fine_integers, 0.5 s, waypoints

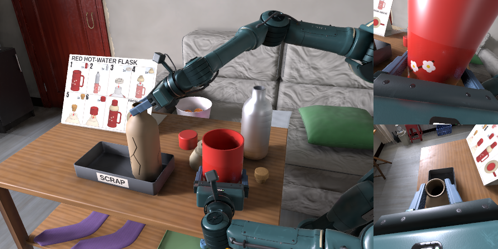R 750 -153 241, 82 -21 -54, -26 -97 0, 41. L 524 -31 90, -18 -98 -6, -98 18 -1, 105. Base. Camera 620 603 596, -1 -88 -48, -100 3 -4
74973,-15258,24119,26301,-3477,14437,4118,52443,-3135,9040,11058,-13389,10541,10493,0,0,0

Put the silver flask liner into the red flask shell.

75008,-15270,23926,26315,-3477,14416,6919,52472,-3167,9039,11062,-13402,10539,9531,3,-1,0
